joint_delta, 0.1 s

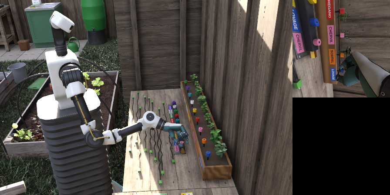R joints 2 30 96 -20 -50 1, 490 -516 120, 18 -75 -63, 98 9 18, 11, tips 15 29 124, 15 65 126, 6 44 74, -10 40 66, -21 39 59. Torso joints 420. Base. Camera -81 -1641 1066, 28 84 -47, 94 -35 -6

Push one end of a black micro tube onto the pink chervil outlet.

R516482494531395552499t500500500i500500500m500500500l500500499 B500500500
